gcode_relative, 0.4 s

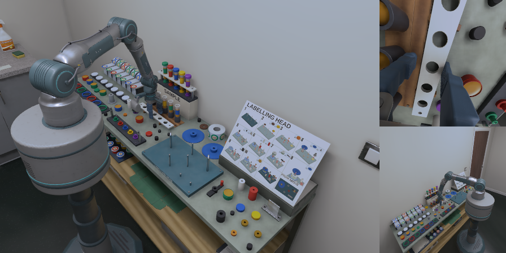R 588 166 878, 0 0 -100, -100 5 0, 56. Base. Camera -286 -1028 1902, 57 56 -60, 71 -70 2

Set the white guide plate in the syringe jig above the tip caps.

G91 G1 X-0.4 Y0.0 Z0.2 A-0.1 B-0.5 C0.0 S15.9
